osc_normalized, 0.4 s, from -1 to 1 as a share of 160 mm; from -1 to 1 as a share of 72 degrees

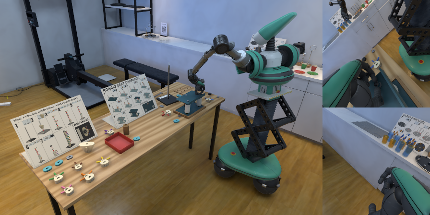R 547 -362 169, 27 22 -94, 64 -77 1, 34, tips 16 13 110, 15 80 110, 6 44 74, -10 40 66, -21 39 60. L 288 431 124, 0 0 -100, -20 98 0, 7, tips 18 -31 106, 19 -62 108, 7 -45 65, -10 -43 58, -22 -42 52. Base. Camera -1008 1512 940, 76 -43 -49, -49 -87 1

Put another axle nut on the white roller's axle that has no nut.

[0.000, 0.000, 0.000, 0.000, 0.000, 0.000, 0.29, 0.000, 0.000, 0.000, 0.000, 0.000, 0.000, 0.000, 0.000, 0.000, 0.000, 0.000, 0.000, 0.000, 0.000, 0.000, -0.011, 0.012, -0.003, -0.001, 0.003, 0.476, 0.98, 0.000, -0.030, 0.001, 0.000, 0.031, 0.000, 0.000, 0.006, 0.062, 0.001, 0.019, 0.049, 0.005, 0.019, 0.043, 0.000, 0.000, 0.000]
